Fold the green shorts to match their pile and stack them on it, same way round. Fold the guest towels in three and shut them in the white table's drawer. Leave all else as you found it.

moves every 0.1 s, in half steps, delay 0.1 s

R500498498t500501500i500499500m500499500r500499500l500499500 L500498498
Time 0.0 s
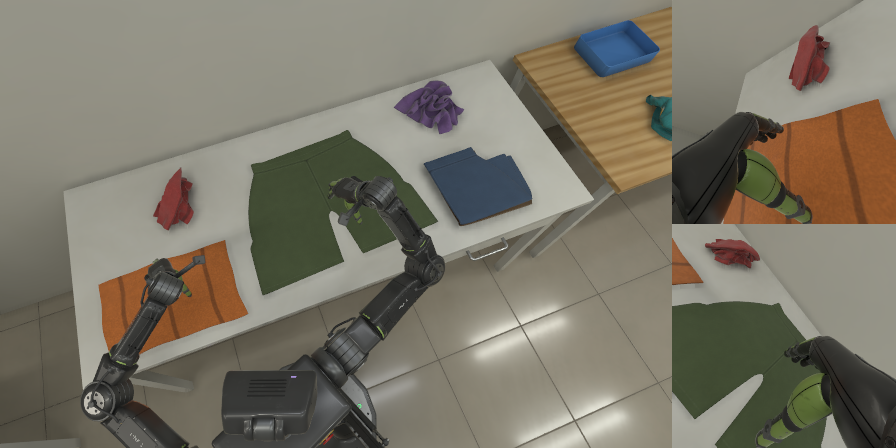C565 R506763384500600500433500574096t515488623i521606624m504606625r487607622l472604602e560773341 L381787339500600500568500427096t515512623i521394624m504394625r487393622l472396602e361765259

R497498492500496500500t500512501i500488501m500488500r500488500l500491505
R493500483500492500500t500512501i500486501l500492504
R487502472500486500500t500514500i500487500m500488500r500489500
R481504463500478500500t500513500i500488500m500488500r500488500l501489503
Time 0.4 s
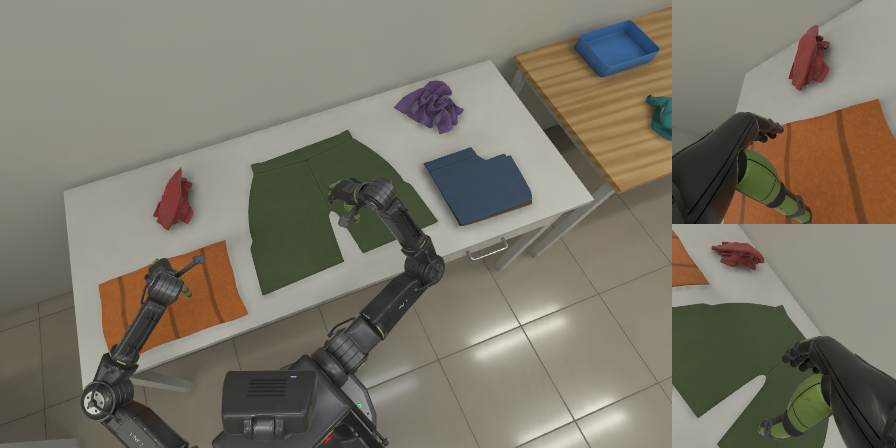C565 R505763382500600500430500571080t515499624i521592625m504595625r487595622l472595607e560774341 L381787339500600500568500427096t515512623i521394624m504394625r487393622l472396602e361765259

R477506455500472500500t500512500i500489500m500488500r500488500l500489502
R477506451500470500500t500507500i500495500m500495500r500495500l500495501
R476506449500468500500t500504500i500497500m500495500r500495500
R474508450498468500500t500505500i500497500m500499500r500497500l500499499
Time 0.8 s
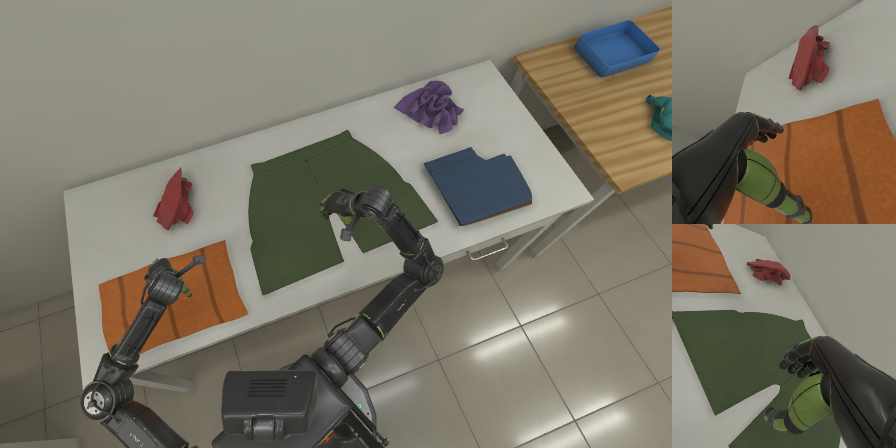C565 R501765373501600500417500555056t515512624i521581625m504584625r488584622l473584610e560776341 L381787339500600500568500427096t515512623i521394624m504394625r487393622l472396602e361765259

R474508448498468500500t501515498i500491499m500496499
R474508448498468502500t500506500i500496500
R474508450498470502500t500495500i500503500m500499500
R474508450500470500500
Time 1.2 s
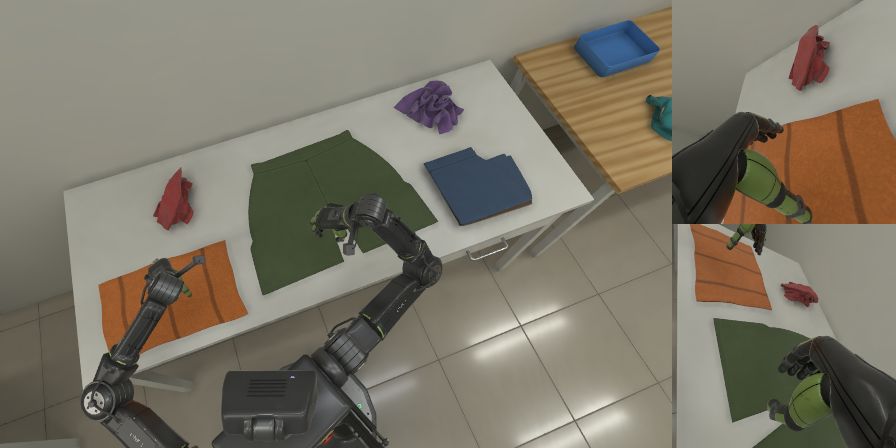C565 R495767362500600500406500534041t515522624i521575625m504580625r488581622l473583609e559778342 L381787339500600500568500427096t515512623i521394624m504394625r487393622l472396602e361765259

R474506450500468500500
R474506448500468500500
R474508448498470500500
R474508450498470500500
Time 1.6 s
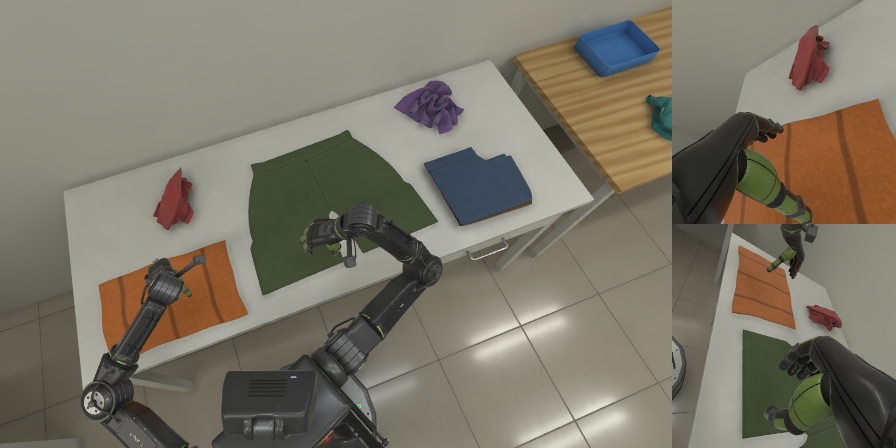C565 R489769352501600501401500511052t515514624i521580625m504581625r488581622l473583609e559777342 L381787339500600500568500427096t515512623i521394624m504394625r487393622l472396602e361765259

R474508450498468502500
R474508450498468502500
R476508449500468500500
R474508450500470500500
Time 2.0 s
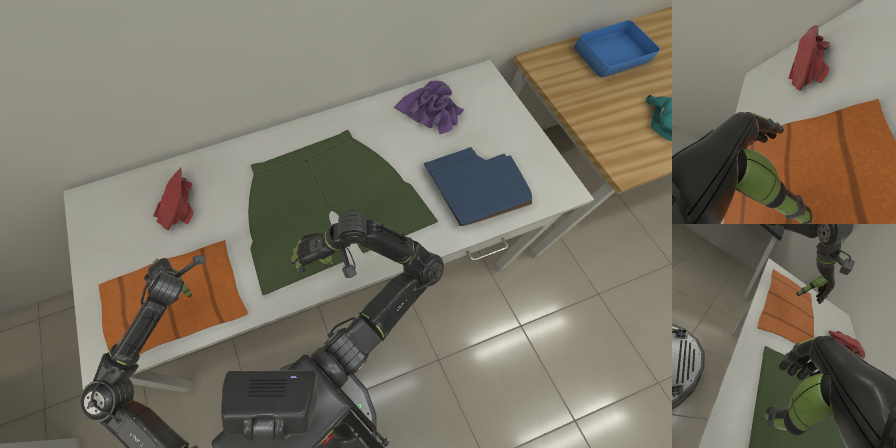C565 R484771342500600500401500487052t515514624i521580625m504581625r488581622l473583609e560775342 L381787339500600500568500427096t515512623i521394624m504394625r487393622l472396602e361765259

R474508450498470500500
R474508450498470500500
R475506452498470502500
R477506453500472502500
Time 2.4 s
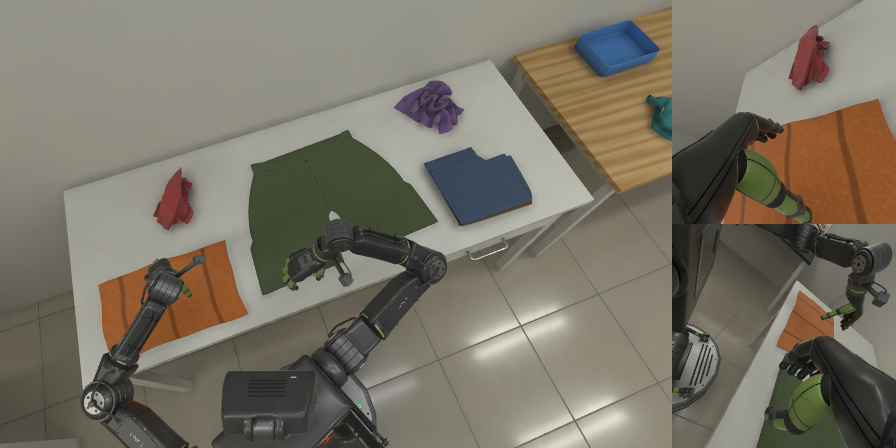C565 R478773331501600500406501465052t515514624i521580625m504580625r488581622l473583609e560768341 L381787339500600500568500427096t515512623i521394624m504394625r487393622l472396602e361765259

R481506463500476502500
R487504472498482500500
R493502483498490500500
R496500491
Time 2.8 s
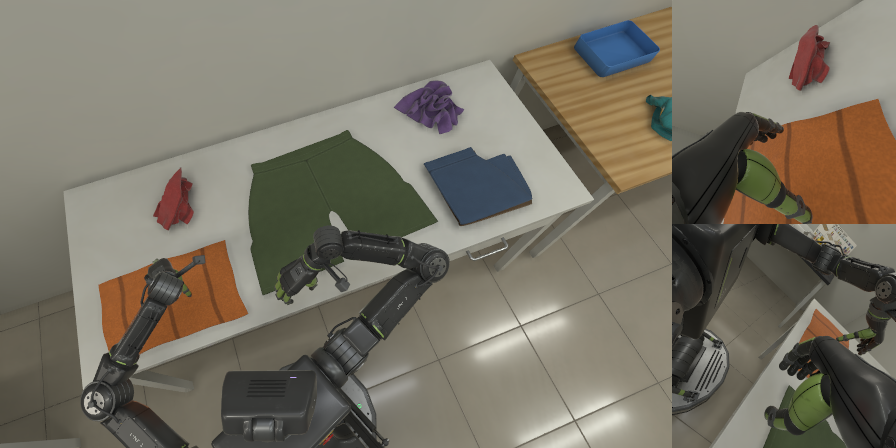C565 R475775325500600500413500450052t515514624i521580625m504580625r488581622l473583609e560760340 L381787339500600500568500427096t515512623i521394624m504394625r487393622l472396602e361765259

hold
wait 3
R500496498
hold
R499496496
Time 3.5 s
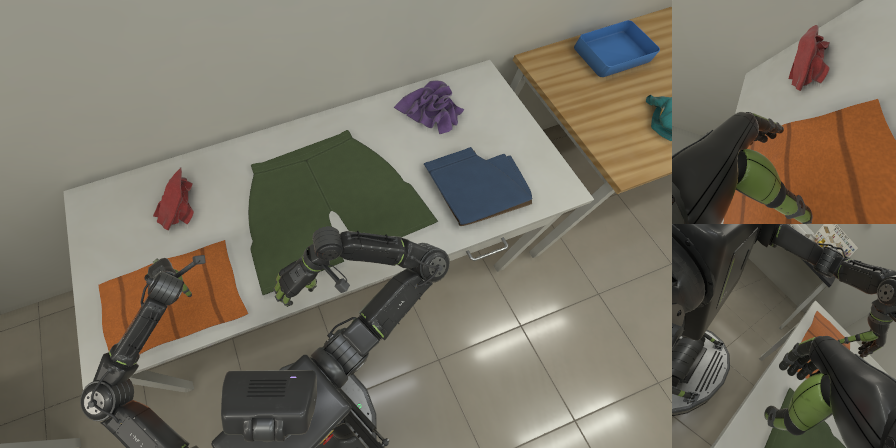C565 R474775324500600500413500450052t515514624i521580625m504580625r488581622l473583609e560760340 L381787339500600500568500427096t515512623i521394624m504394625r487393622l472396602e361765259

hold
hold
hold
B501498496
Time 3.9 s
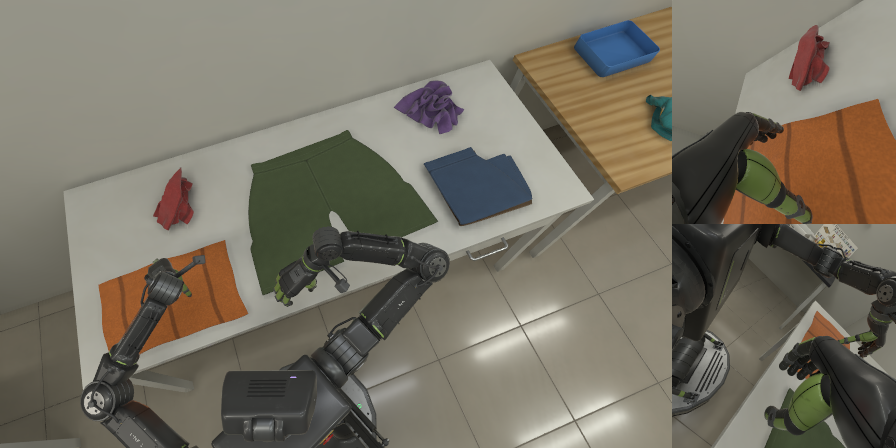C565 R474774324500600500413500450052t515514624i521580625m504580625r488581622l473583609e560759340 L381787339500600500568500427096t515512623i521394624m504394625r487393622l472396602e361765259

B504494487
R500498500 B509487475
B513480462
B517474450
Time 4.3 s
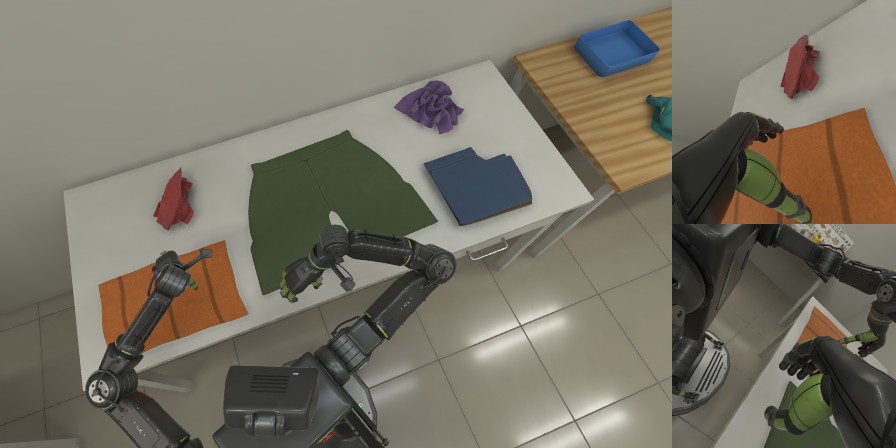C565 R479774327500600500411500454052t515514624i521580625m504581625r488581622l473583609e564760339 L387786347500600500564500424096t515512623i521394624m504394625r487393622l472396602e363765266

B519469440
B521465433
B523463427
B524461423
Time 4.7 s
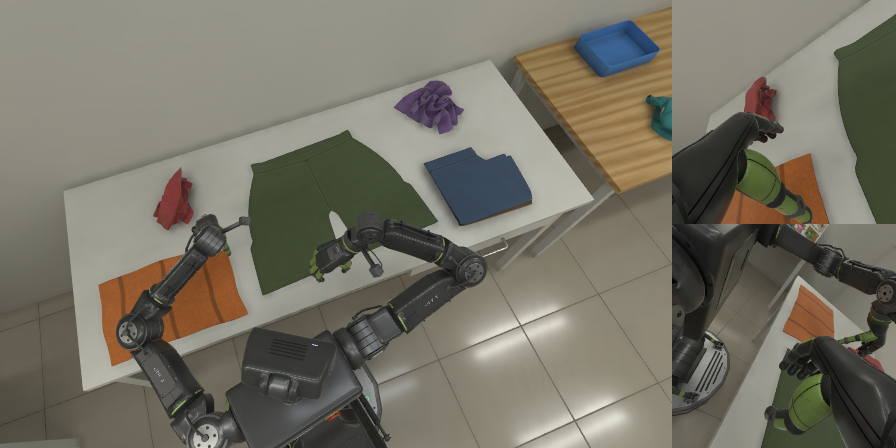C565 R500774340500600500404500471052t515514624i521580625m504580625r488581622l473583609e584760336 L413787377500600500549500413096t515512623i521394624m504394625r487393622l472396602e373765299

B524460423
B524460424
B523462427
B521466433
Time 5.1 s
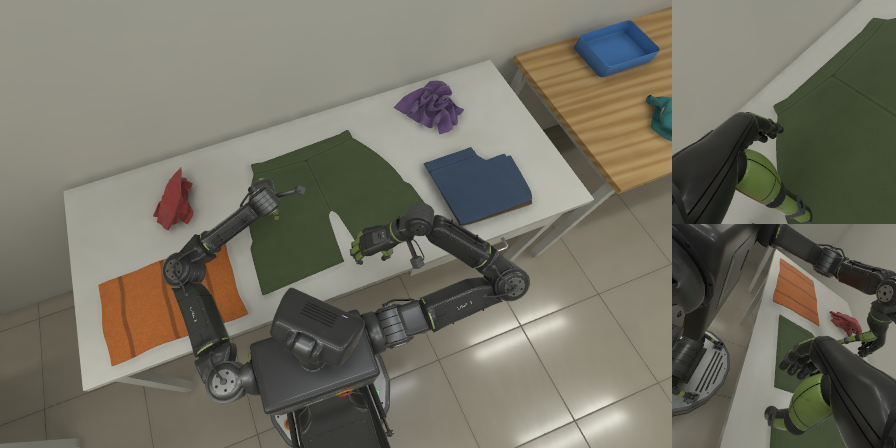C565 R529774350500600500400500494052t515514624i521580625m504580625r488581622l473583609e609760327 L453787405500600500528500404096t515512623i521394624m504394625r487393622l472396602e395765338

B518470442
B516475451
B513481462
B509487474
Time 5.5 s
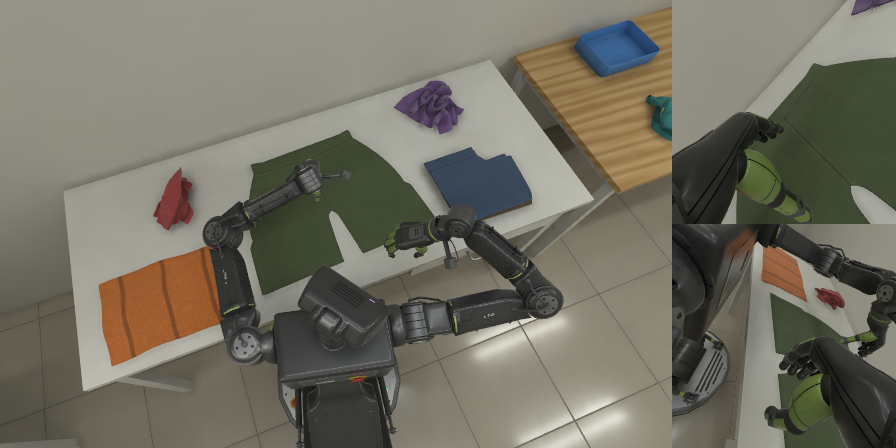C565 R550774352500600500401500511052t515514624i521580625m504580625r488581622l473583609e627759315 L484787419500600500512500401096t515512623i521394624m504394625r487393622l472396602e418765365

B504494487
hold
hold
hold
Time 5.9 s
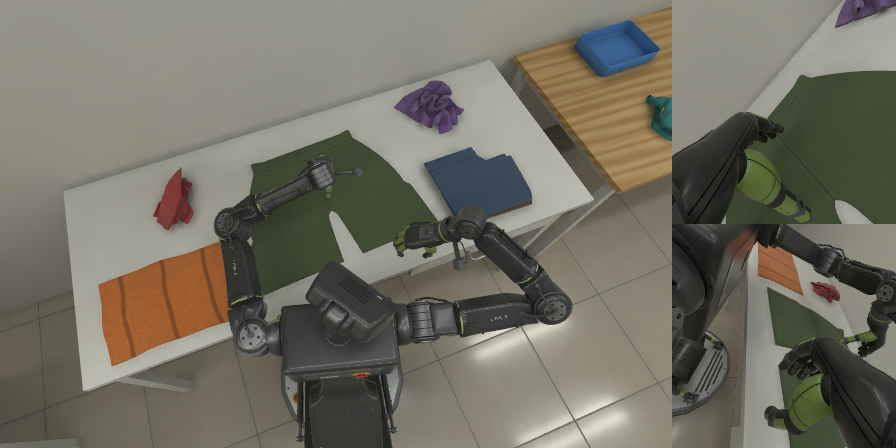C565 R554774352500600500401500514052t515514624i521580625m504580625r488581622l473583609e631759312 L491787422500600500509500400096t515512623i521394624m504394625r487393622l472396602e425765371

hold
hold
hold
hold
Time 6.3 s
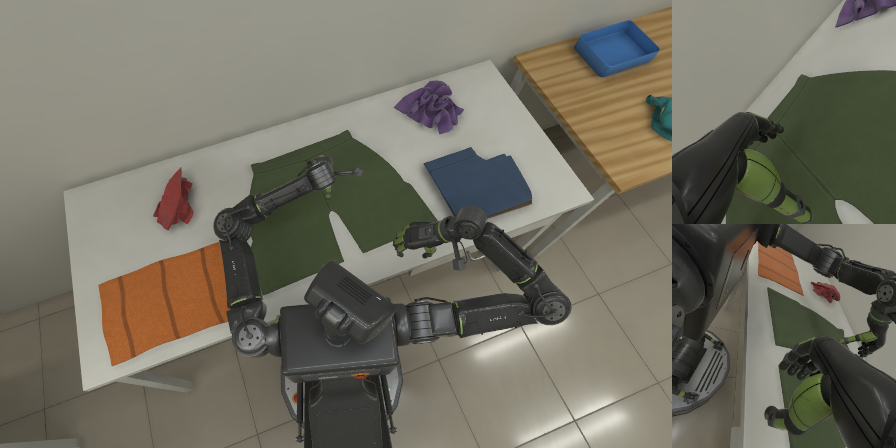C565 R554774352500600500401500514052t515514624i521580625m504580625r488581622l473583609e631759312 L491787422500600500509500400096t515512623i521394624m504394625r487393622l472396602e425765371

hold
R498492498e500496500 L498492498e502494500
R500478498e500482500 L500478498e502478500
R500460498e500466500 L500460498e502464502
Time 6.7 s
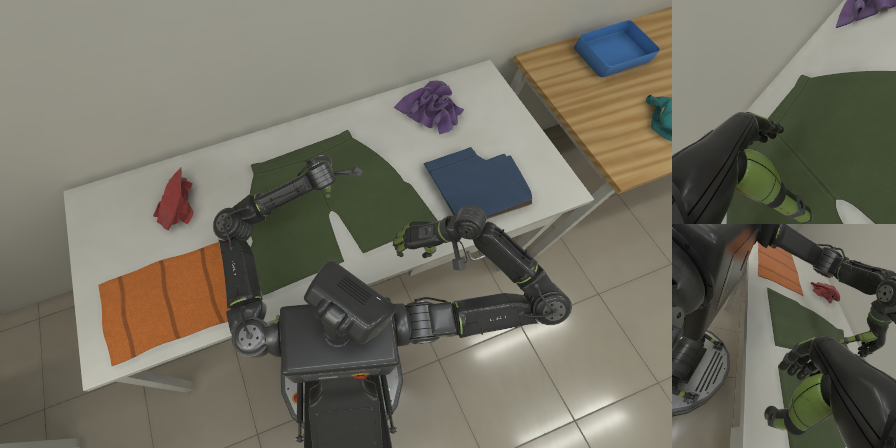C565 R554773352500600500401500514052t515514624i521580625m504580625r488581622l473583609e631759312 L491786422500600500509500400096t515512623i521394624m504394625r487393622l472396602e425765371

R498450498e500454500 L498448498e502454502
R496450499e500452500 L498450498e502452500
R498454498e500458500 L498456498e502456500
R498468498e502472502 L498470498e500466500
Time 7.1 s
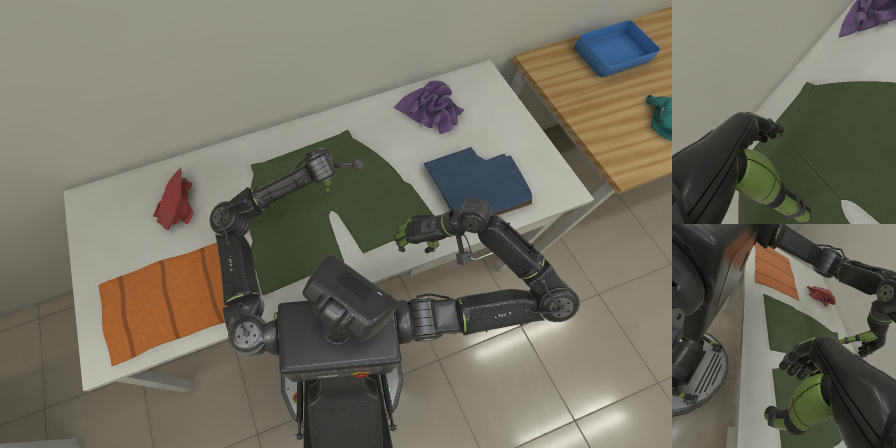C565 R554763352500600500401500514052t515514624i521580625m504580625r488581622l473583609e631749312 L491776422500600500509500400096t515512623i521394624m504394625r487393622l472396602e425756371

R498484498 L498486498
hold
hold
hold
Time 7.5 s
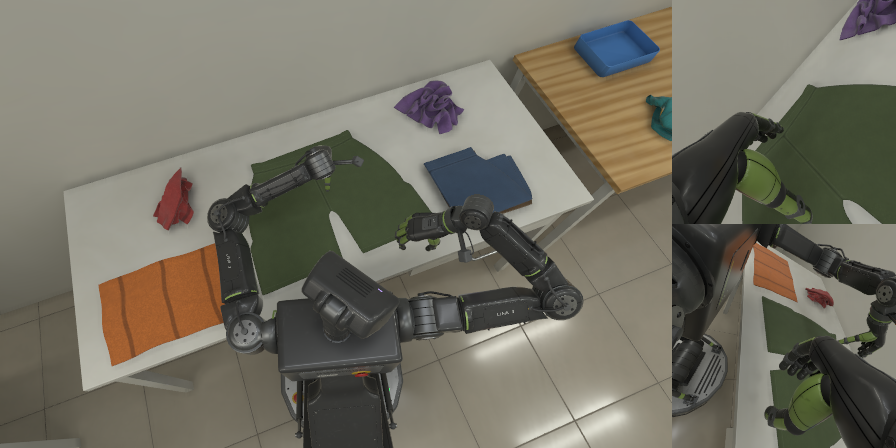C565 R554761352500600500401500514052t515514624i521580625m504580625r488581622l473583609e631746312 L491773422500600500509500400096t515512623i521394624m504394625r487393622l472396602e425752371

hold
L488496502502504502500t500494501i500506501m500507500r500507500l500505503
L475498507504510501500t500489501i500512501m500512500r500512500l500509505
R498498498 L457500512505518503500t500487501i500514501m500512500r500512500l501509504
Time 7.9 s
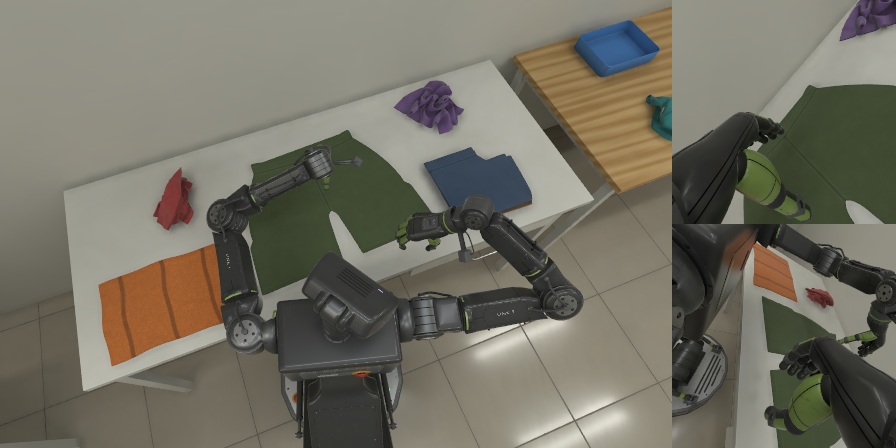C565 R554761352500600500401500514052t515514624i521580625m504580625r488581622l473583609e631745312 L489773422499600501506501400094t515508624i521399625m504398625r488398622l472399604e424752371

L446500516507524505500t500488500i500511500m500512500r500512500l501510504
L439502520509526504500t500488500i500511500m500512500r500512500l500508503
L437506522509528504500t500488500i500511500m500512500r500512500l500516502
L437508522509530504500t500488500i500511500m500512500r500512500
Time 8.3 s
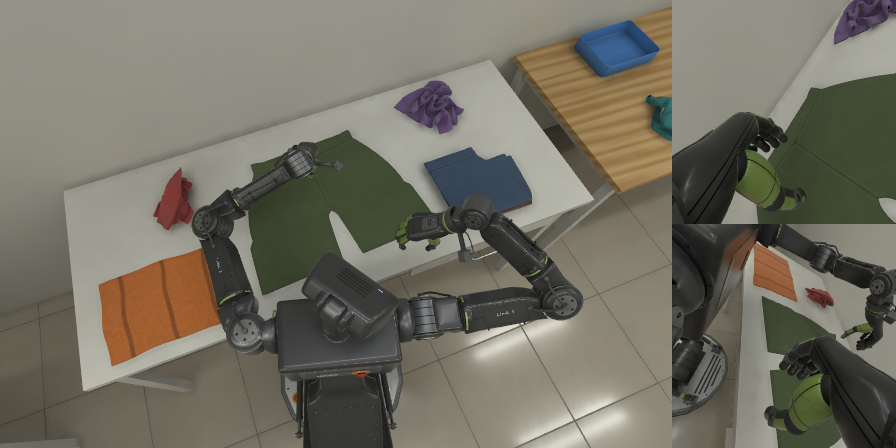C565 R554761352500600500401500514052t515514624i521580625m504580625r488581622l473583609e631745312 L478774427496600507489506401062t515492624i521416626m504415625r488414622l472411609e414755368

L437508522509530504500t500495500i500502500m500501500r500505500l500504499
L439510521509528506500t501482497i500508499m500504499r500504500l500501499
L441512521509528506500t500497500i500503500m500503500
L443512523511528504500t501488498i500510499m500507499e456514470
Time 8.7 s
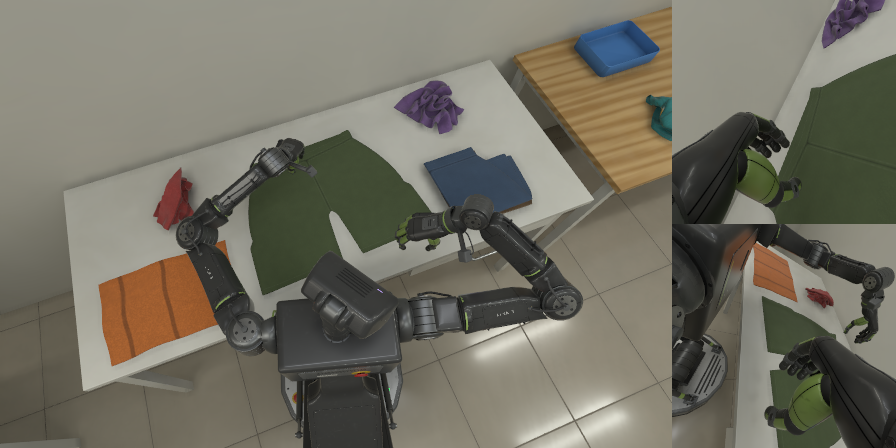C565 R554761352500600500401500514052t515514624i521580625m504580625r488581622l473583609e631746312 L465776432494599514467511406038t516476623i521425625m504422625r488423622l473422609e403759362

L443514523511530504500t499506501i500499500m500502500
L445514520509530506500
L447516520509528506500
L449516522509528504500
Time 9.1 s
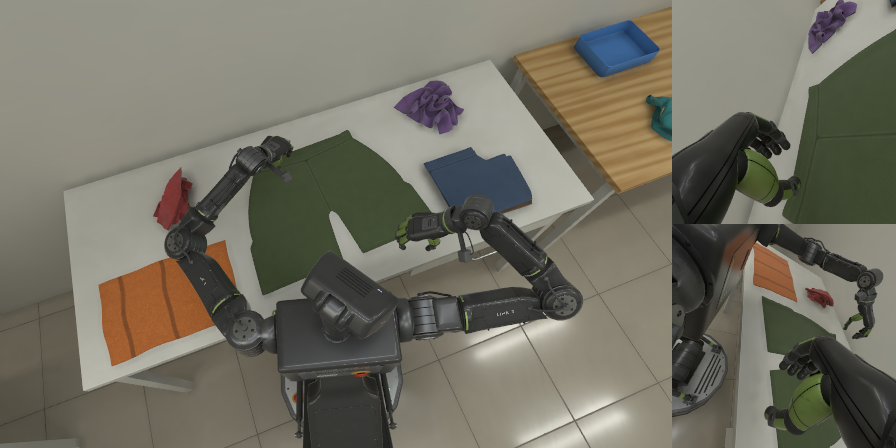C565 R554761352500600500401500514052t515514624i521580625m504580625r488581622l473583609e631746312 L453780437494597522447516417039t515480624i521426625m504425625r488424622l473422609e394763356

L451520523509530504500
L453520523511530506500
L453520523509528506500
L455522523508528509500
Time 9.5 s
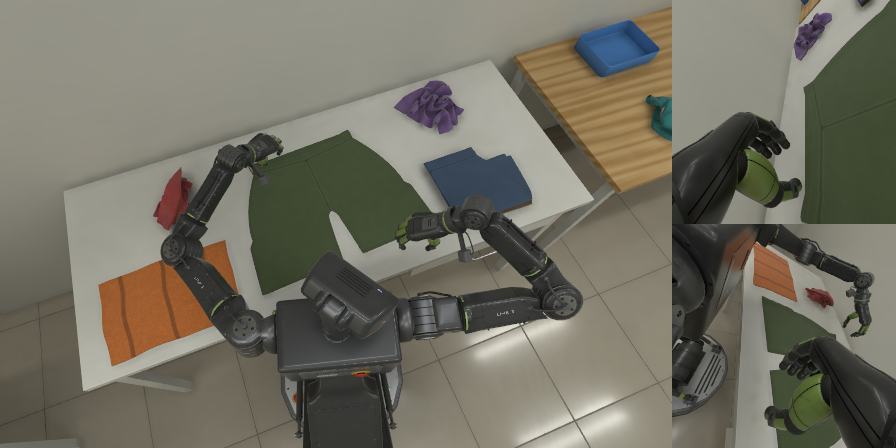C565 R554761352500600500401500514052t515514624i521580625m504580625r488581622l473583609e631746312 L443784443496595530430519431041t515481624i521425625m504425625r488424622l473422609e391767353

L459526522508528511500
L461532521508528513500
L461536521506528513500
L463540521506528513500
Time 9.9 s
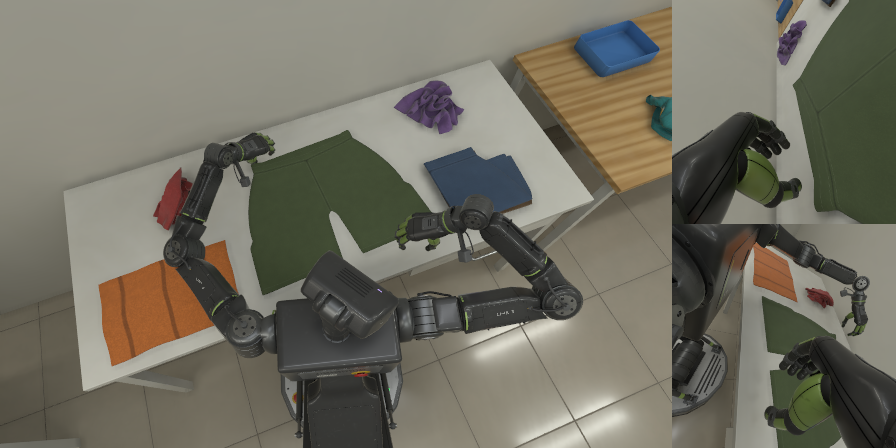C565 R554760352500600500401500514052t515514624i521580625m504580625r488581622l473583609e631746312 L435791448495593536416516448041t515481624i521425625m504425625r488424622l473422609e391770353

L467542520506528511500
L469542520506526511500
L473540519506524511500
L478532514506520509500
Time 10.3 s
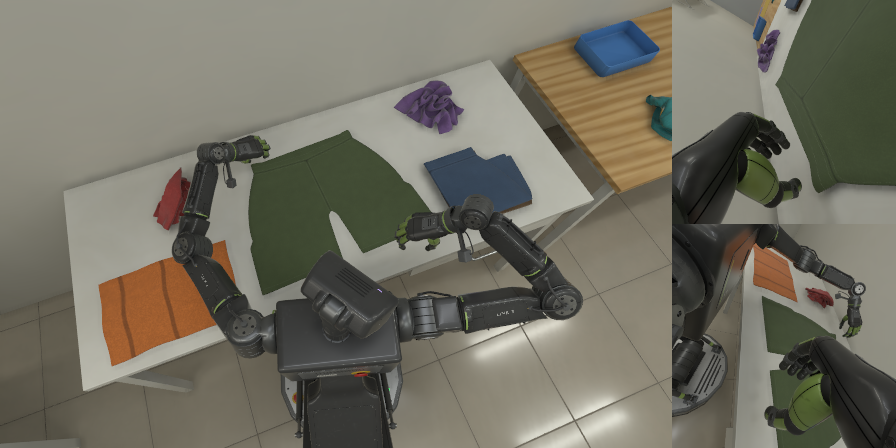C565 R554760352500600500401500514052t515514624i521580625m504580625r488581622l473583609e631746312 L428800453496591541406510467041t515481624i521425625m504425625r488424622l473422609e396772356

L485520509503514506500
L492508503503506504500
hold
hold
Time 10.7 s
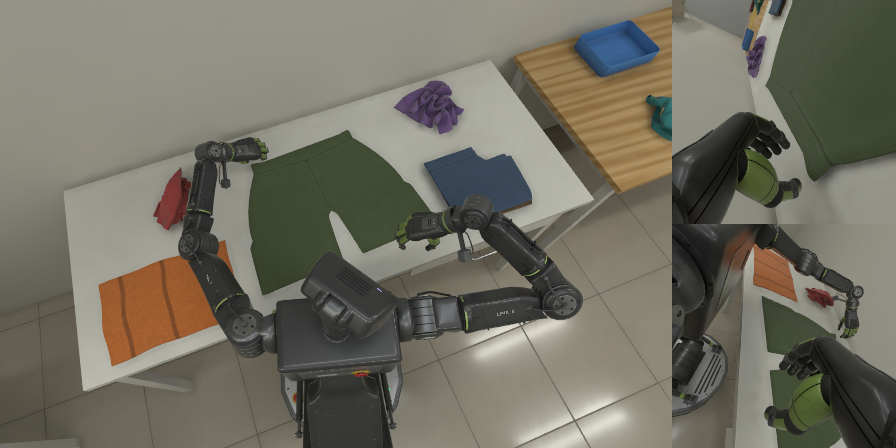C565 R554761352500600500401500514052t515514624i521580625m504580625r488581622l473583609e631746312 L425804455496590543403508475041t515481624i521425625m504425625r488424622l473422609e400773359

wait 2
L499496496
hold
L497496496
hold
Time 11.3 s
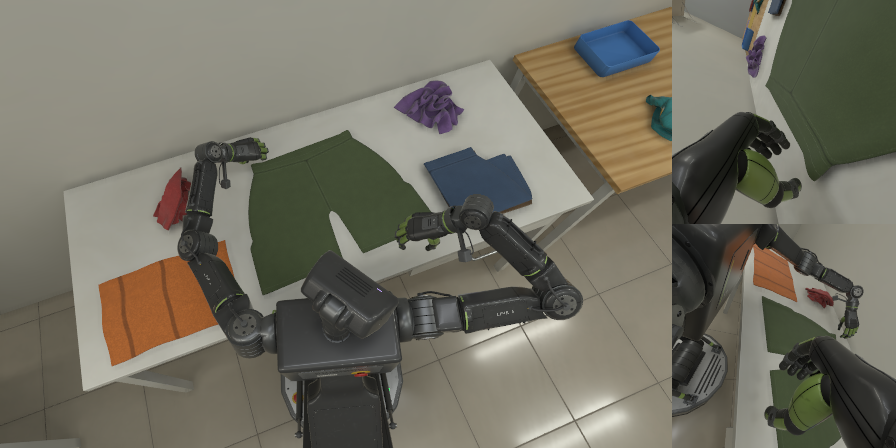C565 R554761352500600500401500514052t515514624i521580625m504580625r488581622l473583609e631746312 L425804455496590543403507475041t515481624i521425625m504425625r488424622l473422609e399773359

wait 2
R500498498
R500500500500502502500
R503500506499504506500
R504502511499506508500
R505504515498508513500
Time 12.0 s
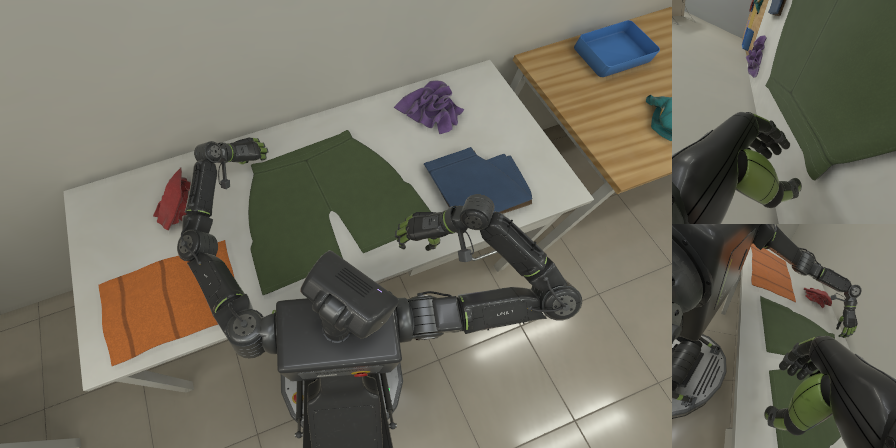C565 R554761353498600500401498515052t515514624i521580625m504580625r488581622l473583609e631748312 L425804455496590543403507475041t515481624i521425625m504425625r488424622l473422609e399773358

R504506522497510517500
R505508528497512519500
R502512532496512521500e500558512 Le500500502
R496514535494512523500e496566521
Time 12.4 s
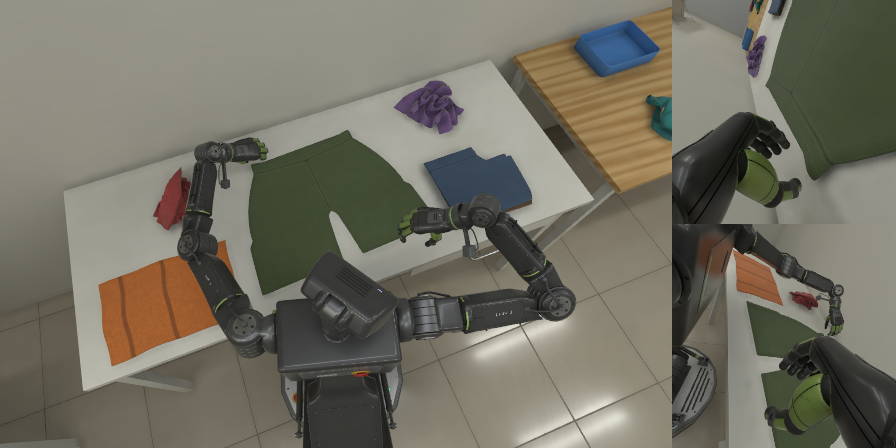C565 R555762358486599498403487523052t515514624i521580625m504580625r488581622l473583609e632757313 L425804455496590543403507475041t515481624i521425625m504425625r488424622l473422609e399773358

R489516539493510526500e490578532
R481522542491508526500e483580540
R470524544491506526500e474580547
R454524547490502524500e466580559
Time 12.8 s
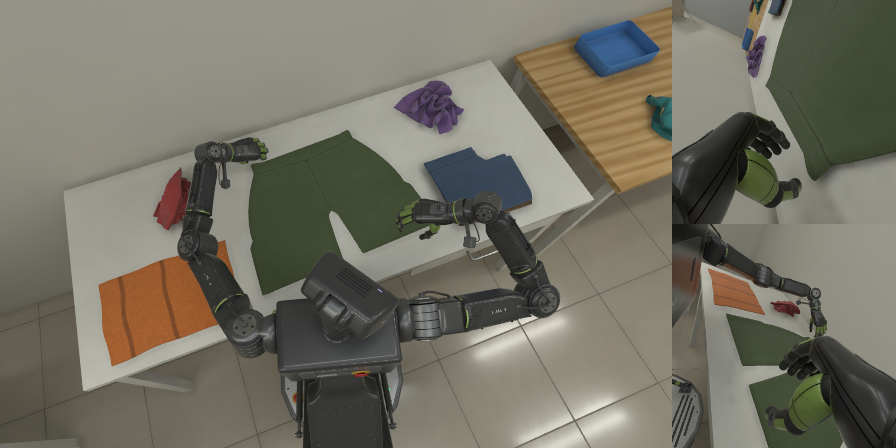C565 R552767367468594494409471530052t515514624i521580625m504580625r488581622l473583609e630772319 L425804455496590543403507475041t515481624i521425625m504425625r488424622l473422609e399773359

R437524546488498523500e454576572
R420522541488494521500e445568577
R403518536489490518500e434558583
R387514527490486514500
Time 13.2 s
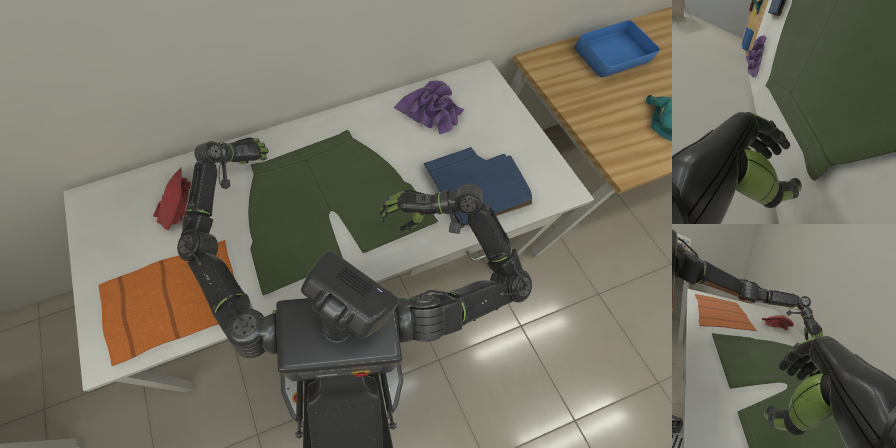C565 R539772377452587485415459532052t515514624i521580625m504580625r488581622l473583609e621788334 L425804455496590543403507475041t515481624i521425625m504425625r488424622l473422609e399773358

R373510515494482509500
R360506502496480503500
R353504487498478498500e399500592
R352504468501476494500e398484584
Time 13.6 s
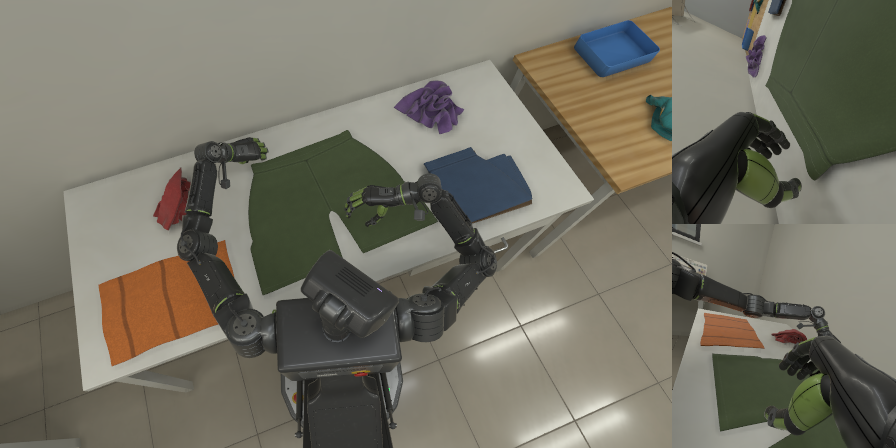C565 R512775381450582473414455524052t515514624i521580625m504580625r488581622l473583609e602796355 L425804455496590543403507475041t515481624i521425625m504425625r488424622l473422609e399773358

R355506456506476491500e394474577
R361510442512476486500e390466567
R372516434515478483500e393456557
R385520430519478482500e397448546
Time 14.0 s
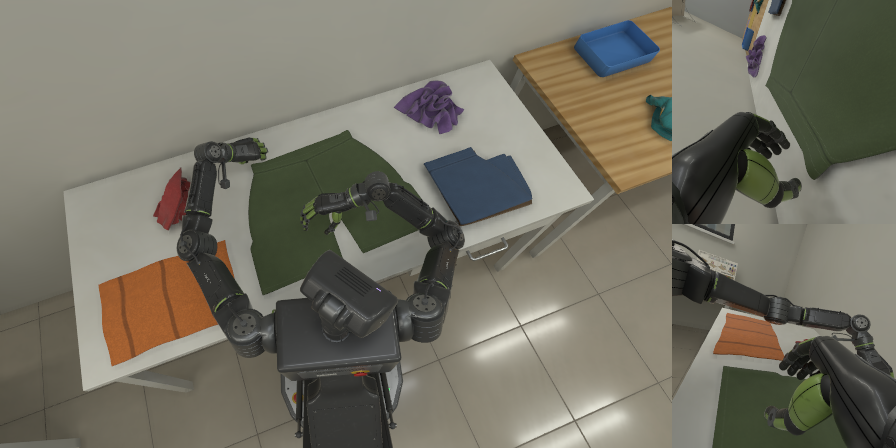C565 R481777373463587468407463506052t515514624i521580625m504581625r488581622l473583609e579790372 L425804455496590543403507475041t515481624i521425625m504425625r488424622l473422609e399773358

R399526427521480482500e401448535
R414530429521482482500e409446525
R429536434523484483500e415446516
R442538442523488483500e428452509
